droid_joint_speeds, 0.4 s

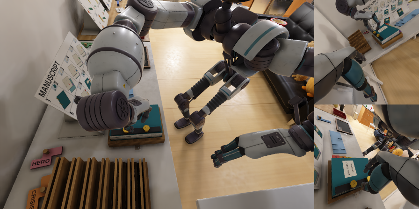R joints 140 -11 -107 52 -46 115 37, 706 201 136, -2 -1 -100, -90 -44 2, 35, tips 21 30 153, 33 85 154, 9 85 154. L joints 97 116 -57 132 106 -50 -5, 475 479 157, 0 0 -100, -92 39 0, 119, tips 22 14 152, 30 -130 154, 6 -130 154. Torso joints 284. Base. Camera 821 481 614, -37 -52 -77, -86 50 8

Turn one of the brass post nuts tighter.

[0.20, -0.13, -0.34, 0.05, -0.06, -0.01, -0.81, 0.71, 0.000, 0.000, 0.000, 0.000, 0.000, 0.000, 0.000, 0.000, 0.000, 0.00, 0.00, -0.01, 0.00, 0.00, 0.01, 0.00, 0.00, 0.000, 0.000, 0.000, 0.000, 0.000, 0.000, 0.000, 0.000, 0.000, 0.003, 0.000, 0.000, 0.000]
